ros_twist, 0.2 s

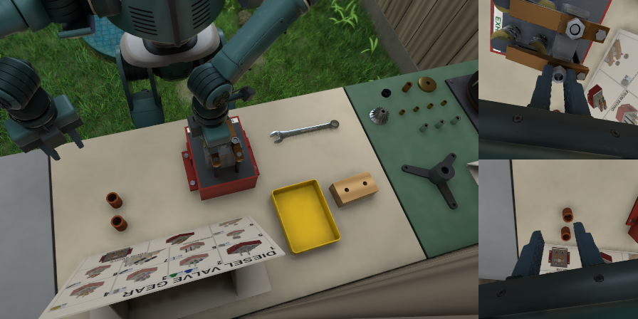R 356 -275 239, 0 -1 -100, -33 94 -1, 40. L 397 19 192, 1 -1 -100, 100 6 1, 16. Base. Camera 754 -57 881, -40 17 -90, 28 96 5

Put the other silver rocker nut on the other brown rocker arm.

right_twist: {linear: {x: 0.000, y: 0.000, z: 0.000}, angular: {x: 0.00, y: 0.00, z: 0.00}}
right_gripper: {position: 0.040}
left_twist: {linear: {x: 0.003, y: 0.002, z: 0.000}, angular: {x: 0.03, y: -0.01, z: -1.94}}
left_gripper: {position: 0.007}
cmd_vel: {linear: {x: 0.000, y: 0.000}, angular: {z: 0.00}}
